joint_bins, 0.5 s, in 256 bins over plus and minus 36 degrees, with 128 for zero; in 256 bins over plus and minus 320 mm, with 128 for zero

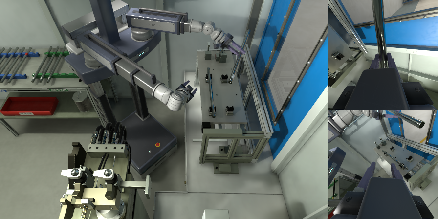R joints -3 104 115 60 -108 -67, 585 57 456, -36 81 -47, 87 11 -48, 46. L joints 29 3 15 9 -31 80, 606 453 446, 79 34 -51, 47 21 86, 22. Torso joints 959. Camera 1123 -561 1315, -48 38 -79, 68 73 -6

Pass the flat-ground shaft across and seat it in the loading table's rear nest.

122 126 126 119 129 57 145 131 128 128 45 113 226 0 128
